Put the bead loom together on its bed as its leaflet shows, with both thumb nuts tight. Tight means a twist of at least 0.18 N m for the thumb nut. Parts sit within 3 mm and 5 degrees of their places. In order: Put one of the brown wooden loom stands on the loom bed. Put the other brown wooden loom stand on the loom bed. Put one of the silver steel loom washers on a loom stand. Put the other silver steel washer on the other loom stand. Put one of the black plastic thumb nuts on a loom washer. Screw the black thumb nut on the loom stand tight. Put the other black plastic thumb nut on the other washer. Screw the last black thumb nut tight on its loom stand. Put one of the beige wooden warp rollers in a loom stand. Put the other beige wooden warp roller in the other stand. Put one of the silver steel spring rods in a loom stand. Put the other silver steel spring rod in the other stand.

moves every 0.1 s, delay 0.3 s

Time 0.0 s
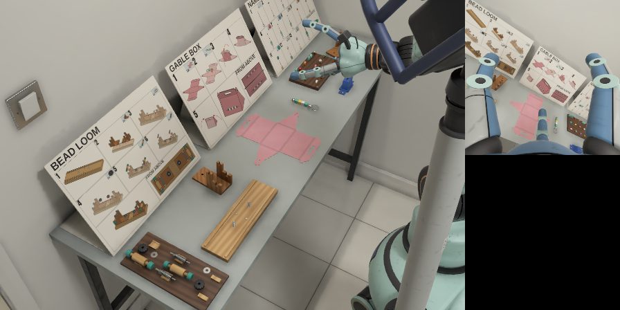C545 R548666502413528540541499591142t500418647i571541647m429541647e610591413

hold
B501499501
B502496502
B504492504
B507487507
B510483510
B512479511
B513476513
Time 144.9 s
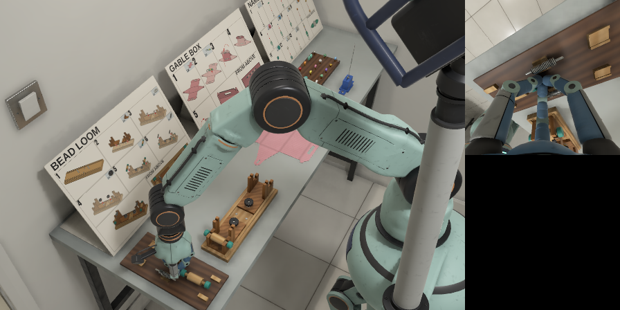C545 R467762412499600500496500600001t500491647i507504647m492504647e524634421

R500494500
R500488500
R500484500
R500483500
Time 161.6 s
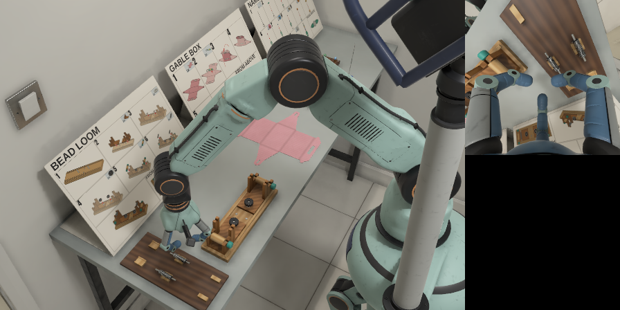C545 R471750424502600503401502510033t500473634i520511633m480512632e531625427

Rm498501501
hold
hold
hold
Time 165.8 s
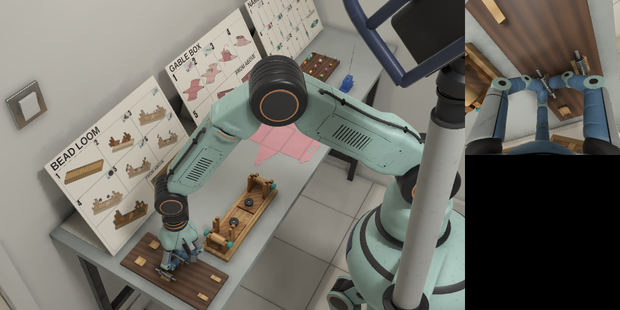C545 R469764422501600500400501502008t500492633i517510632m493504633e523635427

hold
R500494500
R500487500
R501478502
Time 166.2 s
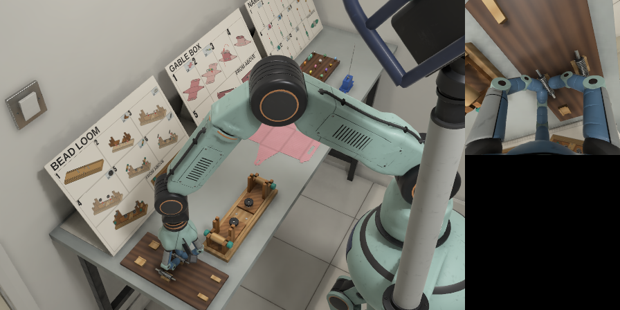C545 R469764422501600500400501502008t500492632i517510632m493503633e523635427

R504470504502500499500
R511464511505500497500
R517463518509500494500m507497496
R524469526512499492500
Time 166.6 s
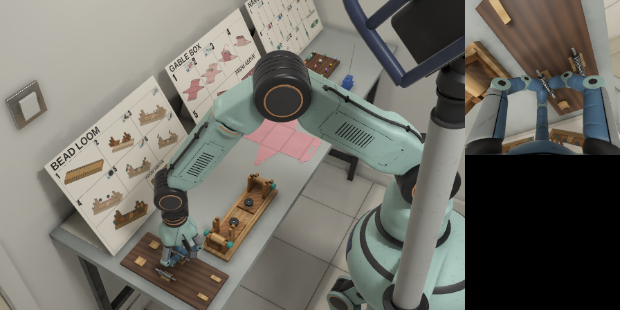C545 R469759422500600500400500502008t500492632i517510632m493503633e526631427

R529478531514499491500t500505497i495497497m508497495
R533485535515500491500i493496496m507497495
R534491536516500490500t500505497
R534496536516500490500
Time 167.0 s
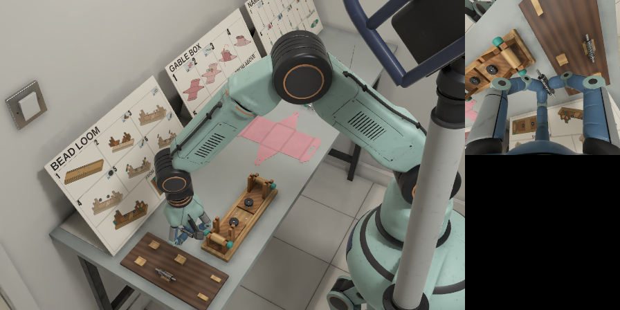C545 R476744430507599512400507502007t500492632i517510632m494503632e534622427

R535499536516500490500
R536500537516500490500
R535500537516500490500
R535500537517500490500
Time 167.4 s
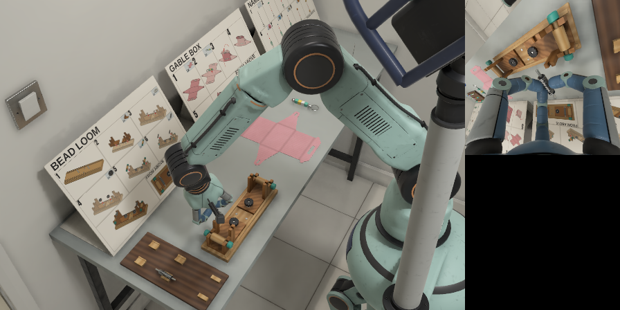C545 R491739446520592533402519505006t500493632i517509632m494503632e537618429

R535499536516500490500
R534499535515500490500
R531500531514500491500
R520508520510499494500
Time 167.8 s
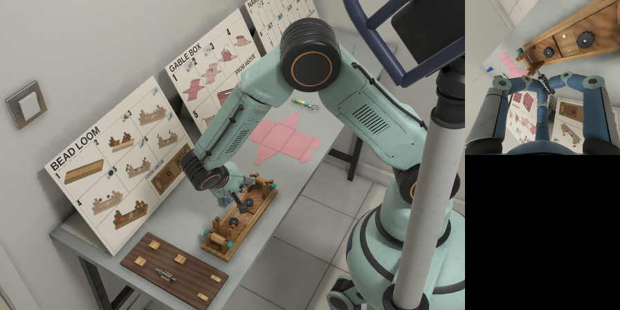C545 R507739463532578553406531511006t500493632i517509632m494503632e536619431

R508515508
R503511503502500499500t500503498i494497497
R501504501i495498497m505497496
hold
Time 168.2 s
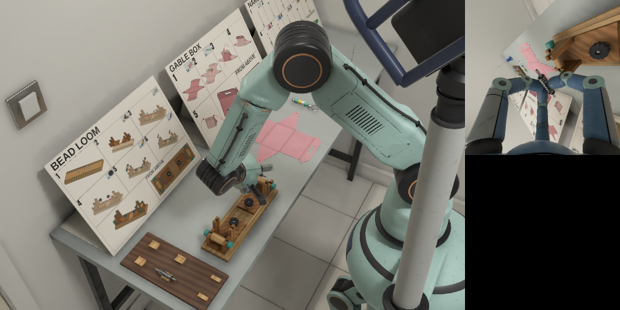C545 R519739476540563566410539517006t500493632i517509632m494503632e533623434

hold
hold
hold
hold
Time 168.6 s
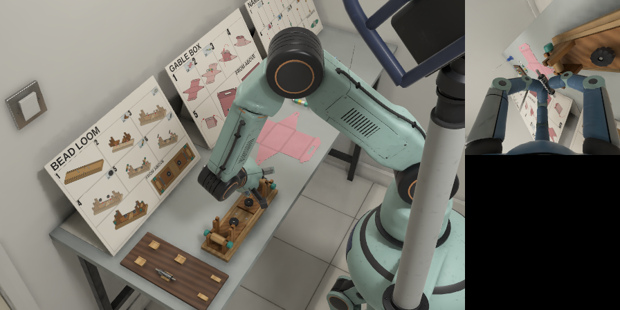C545 R520742476541562568410540518006t500493632i517510632m494503632e531625435

R501505500
R502510500500499501500
R501510500
R499506501
R501503500
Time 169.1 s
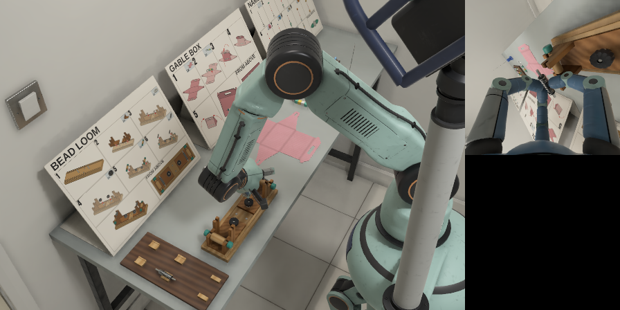C545 R520744476540562568410540518006t500493632i517510632m494503632e531626435

R503501499
R501501500
R500502501
R499502500
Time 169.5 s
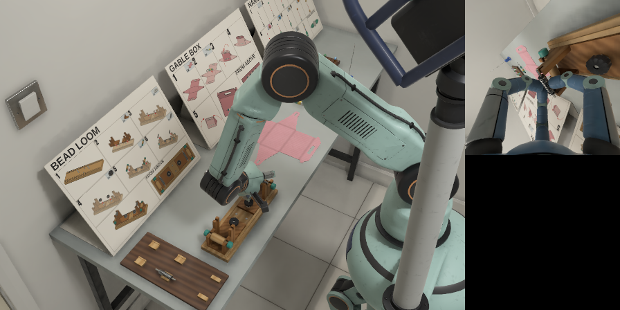C545 R521746476539562568409539517006t500493632i517510632m494503632e529628435

R498502498
R499503499
R500503500
R500504500i495497497m507497495
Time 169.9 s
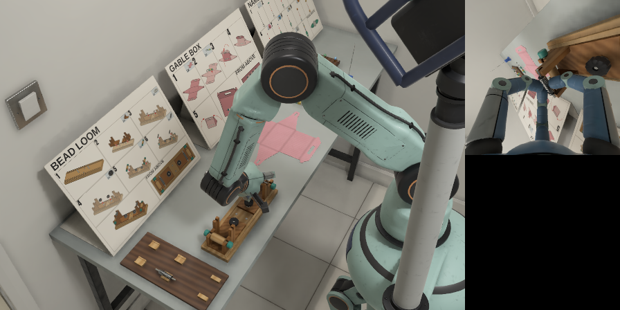C545 R520747476539562568410539517006t500493632i517510632m494503632e529628435

R500505500t500504497i494497497
R500504499t500505497m508496495
R500502499i493497497
Rt500504498i494497497m506497495
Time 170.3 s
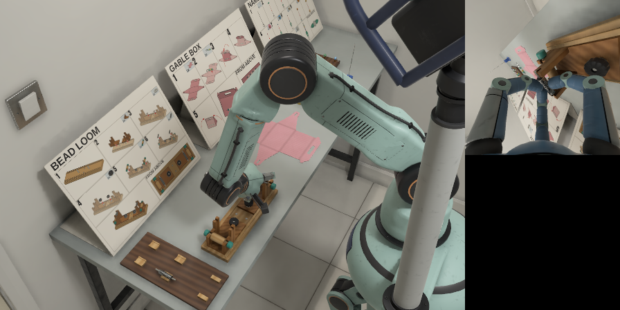C545 R520748476539562568410539517006t500492632i517509631m494503632e528629435

Rt500505497m507497494
Rt500503498i496498497m505498496
Ri495497497m506497496
hold
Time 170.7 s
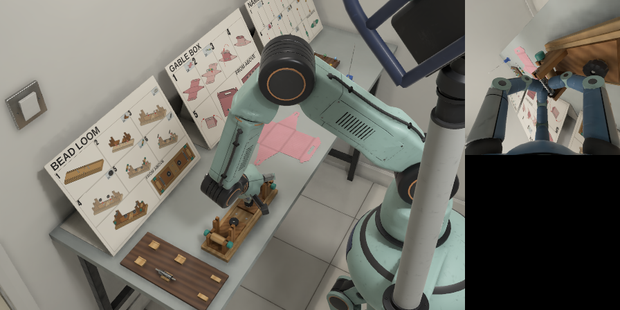C545 R521748476539562568410539517006t500492632i517509632m494503632e528629435

Rt500499499i496498498m502500497
Rt500492500i499500499m494504499
Rt500487501i502501500m488508500
Rt500487502i502501501m488508501
Rt500492501m491506501
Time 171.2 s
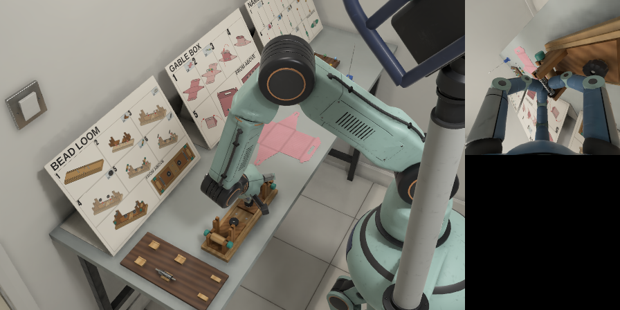C545 R521748476539562568409539517006t500492632i517509632m494503633e528629435

Rt500498500
Rm499501500
hold
hold
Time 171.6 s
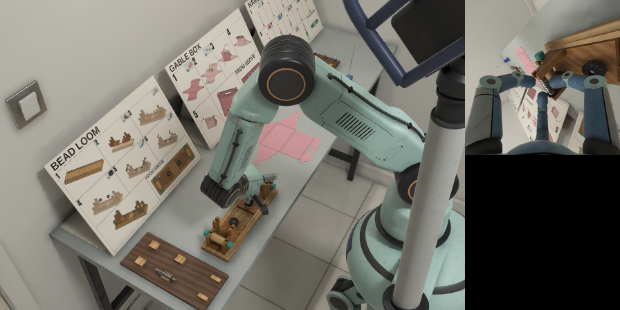C545 R520748476539562568409539517026t500479633i518510633m482510632e528629435

R496494493t500498500i502501500m499501500
R491487486
R485480479497498499500
R480479474492496498500m499500500
R476485472488493497500
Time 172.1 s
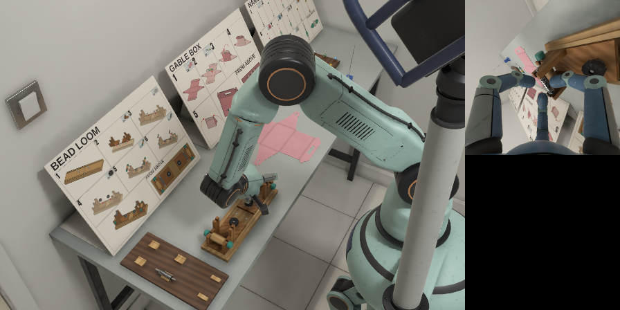C545 R520748475539562568409539517027t500479633i519511633m481511633e528629434

R474492472485491497500
R473497471484490498500
R472499471484490498500
R472499471485489498500
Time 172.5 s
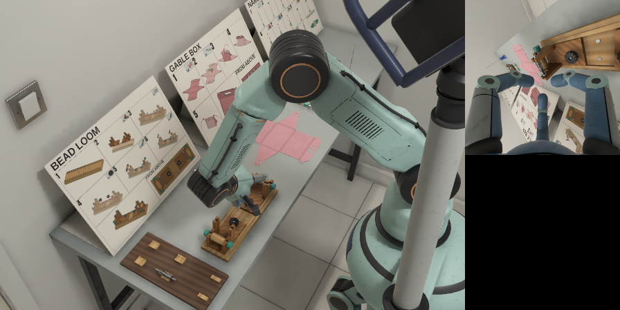C545 R512740464537568564410543507030t500477633i520511633m480512633e532623429

R472499471485489499500
R472500470485488500500
R472500471485488500500
R472500471485488501500
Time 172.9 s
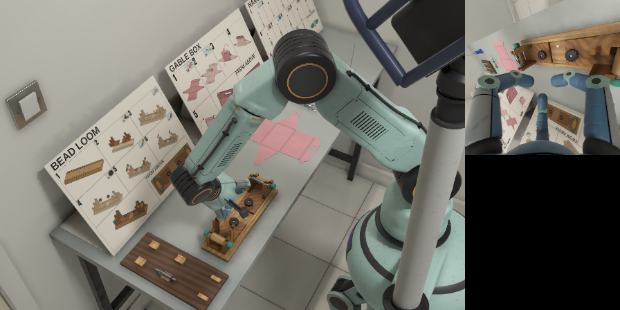C545 R499739451530580552412545482031t500477633i520511633m480512633e534621426

R472501470485487502500
R473502471486487502500
R472503471486487502500
R472505471487486503500
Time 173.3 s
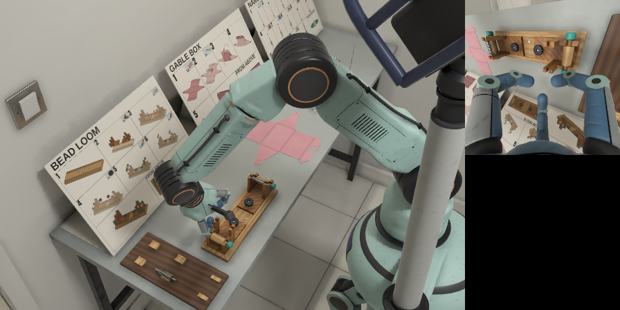C545 R487739437522590538418538457031t500477633i520511633m480512633e534622423

R473506471487486504500
R474510471487486504500
R474515473488486504500
R475523475488486505500
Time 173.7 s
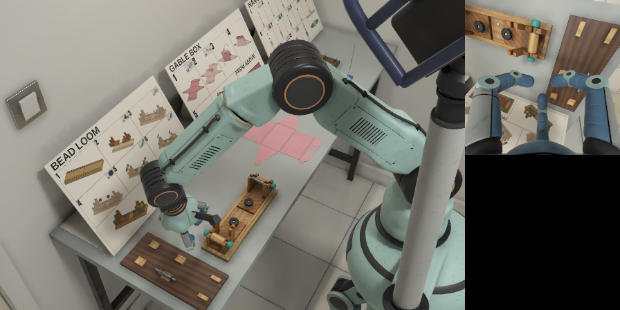C545 R476740425514596524427527437031t500477633i520511633m480512633e531624421

R478530477489488506500
R487530486493493504500
R495524495497497502500
R500514499
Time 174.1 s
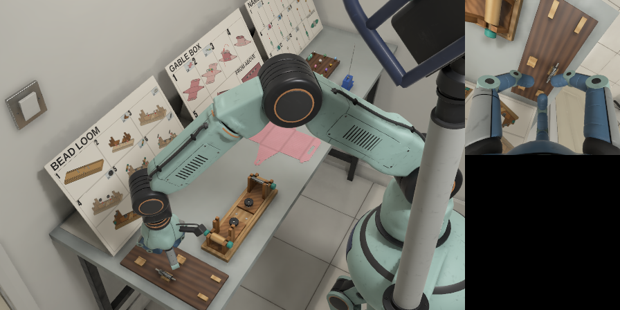C545 R463747411504600507444508418031t500477633i520511633m480512633e527630419

hold
hold
hold
hold
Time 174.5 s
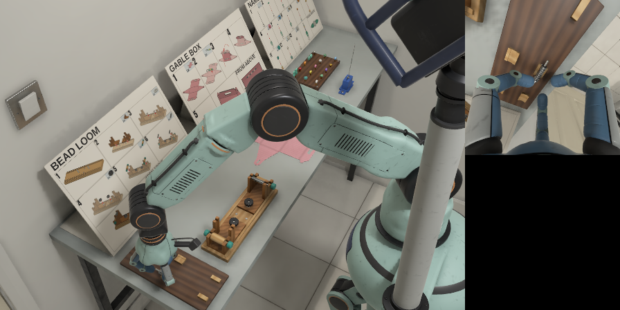C545 R459757407500600501449501414031t500477633i520511633m480512633e523637419

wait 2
R500507501
R501514501
R500516501
R500512500
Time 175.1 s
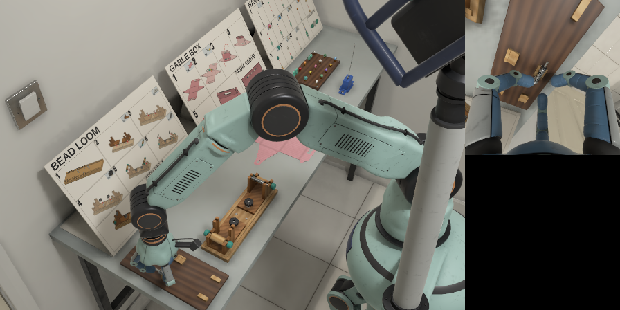C545 R459757407500600500449500414031t500477633i520511633m480512633e523637419

R500508500
R500505500
R500503500
hold
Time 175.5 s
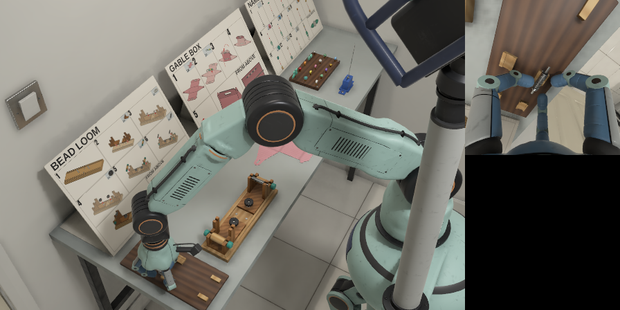C545 R459763407500600500449501414031t500477633i520511633m480512633e521640418

hold
Rt500505500i495498500m504497500
hold
Rt500505500i495497500m504498500
Rt500504500i495497500m505498500
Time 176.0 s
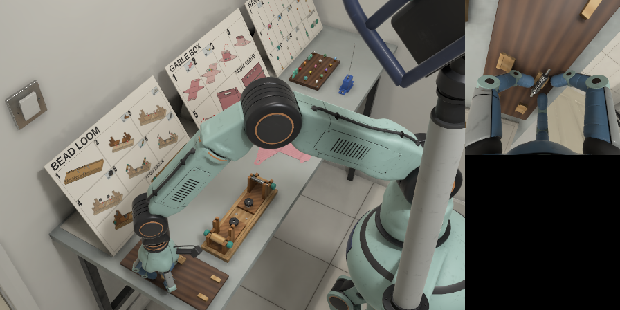C545 R459764407500600500449500414031t500477633i520511633m480512633e520641418

Rt500503500i495497500m505498500
Rt500498500i495497500m504497500
Ri495497500m504497500
Ri495497500m504497500
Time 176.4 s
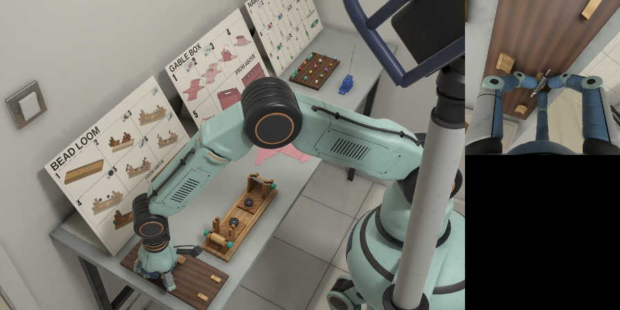C545 R459764407500600500449500414020t500482633i515509633m484509633e520641418

Ri495497500m505498500
Ri495497499m505497500
Ri495497499m505497500
Rm505497500
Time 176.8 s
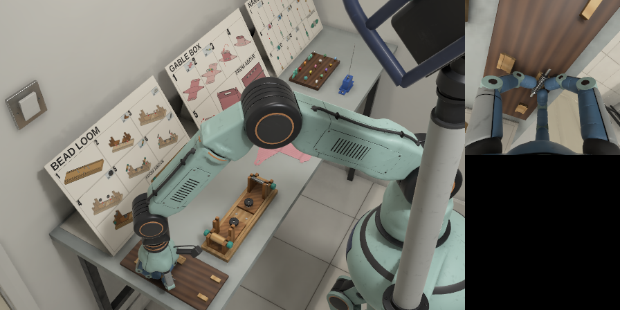C545 R459764407500600500449500414013t500481633i510506633m489506633e520641418

Rt500504498i497498497m503499497
Rt500506497i495497495m504498495
hold
Rt500505498i494496496m505497496
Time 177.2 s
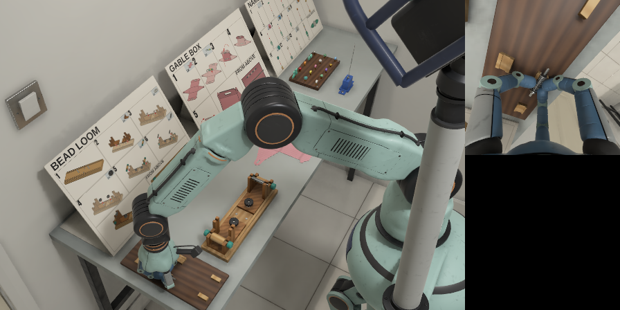C545 R459764407500600500449500414008t500480633i506504634m493504634e520641418

Ri494496496
Rt500505498i494495495m506496496
Rt500506497i493495494
R500499500m507495495
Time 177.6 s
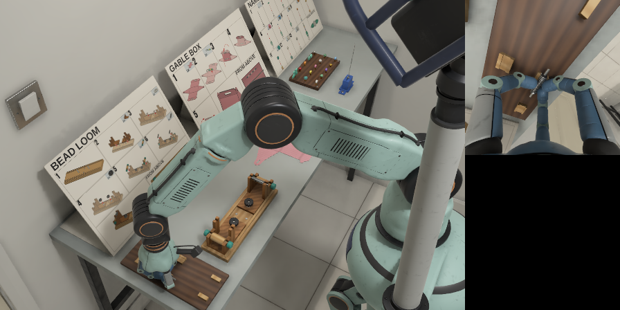C545 R459764407500600500449500414006t500482632i506504633m493504632e520641418

R500494500t500507497i492494493m507495494
R500486500
R502475501498500501500
R505464503497500502500
R510456508494500504500
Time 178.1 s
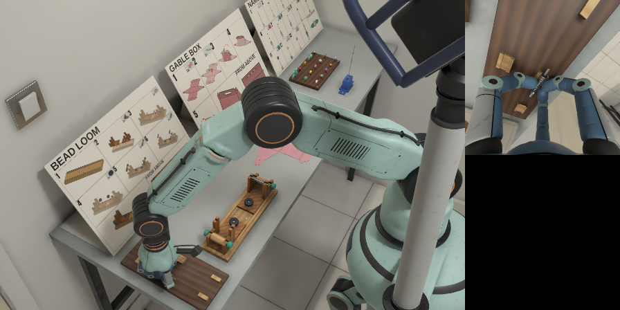C545 R459763407500600500449500414006t500482632i506504633m493504633e520640418

R516454513490500505500
R525461519486500507500
R531473523484500509500
R535485527483500509500
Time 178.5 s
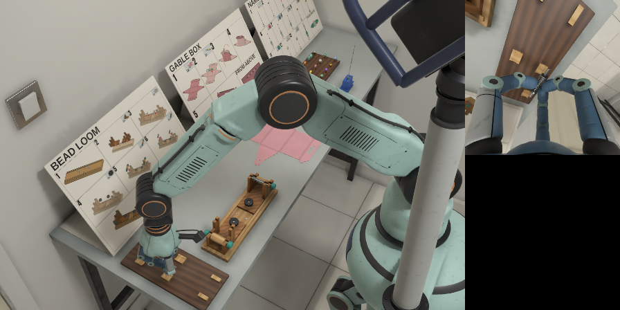C545 R461749409496600495449494414006t500482633i505504633m493505633e528629422

R537494528483500509500
R538499529483500509500
R537502528483500509500
R535505526483500510500
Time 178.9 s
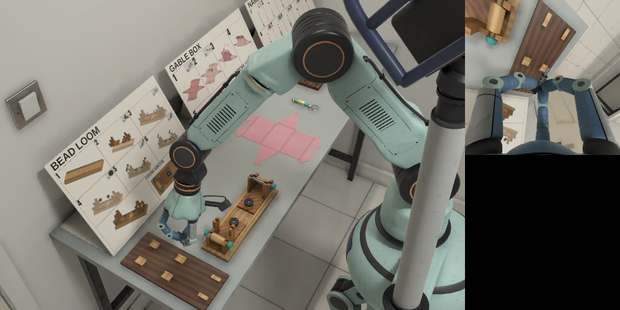C545 R474736418484595474452469418006t500482633i505504633m494505633e543613433

R531509524484500510500
R520515516490500507500
R508519507496499503500
R502514501499499500500
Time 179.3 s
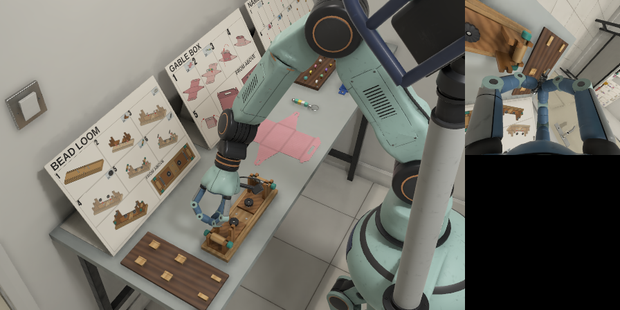C545 R490736430471582451457443430006t500482633i505504633m494505633e550610446

hold
hold
hold
hold
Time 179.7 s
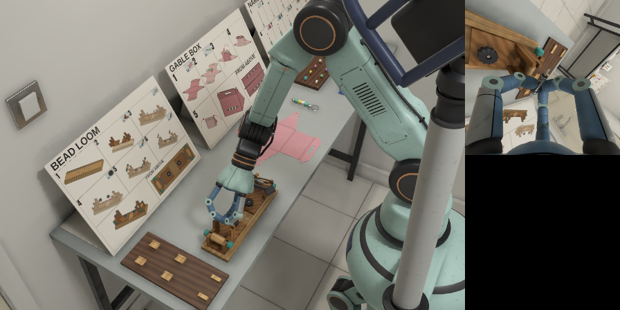C545 R495743434466575443462434435006t500482633i505504633m494505633e547616455

hold
hold
R499502501
R499504502500500501500
R499505503i492494494
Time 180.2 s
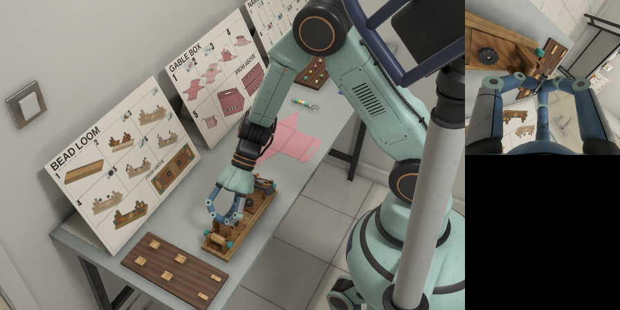C545 R495743434466575443462434435005t500482633i505504633m494505633e547616455

R499505502
R500505500
R501505499
R500503500
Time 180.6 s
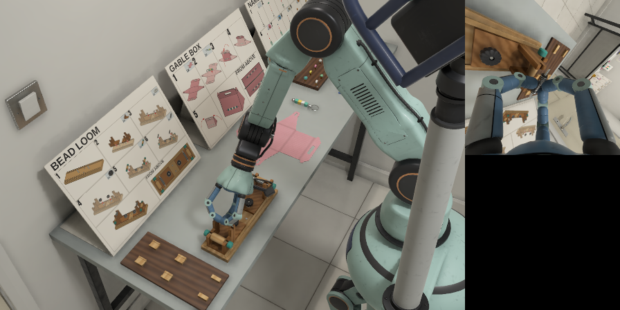C545 R495744435466575443462434435005t500482633i505504633m493504632e546617456

R498501502
R498501501
R499502499
R500502500
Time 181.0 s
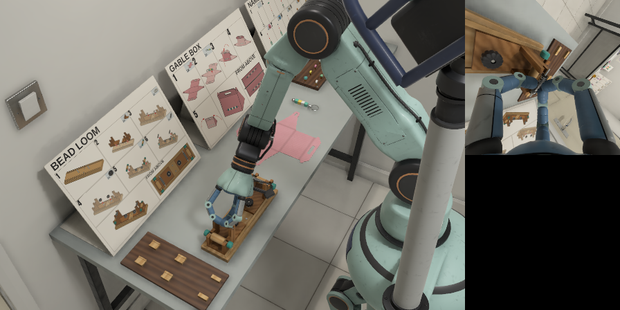C545 R495746435466575443462434435005t500482633i505504633m493504632e544619456

R501502502
R500503501
R499504499
R499504499
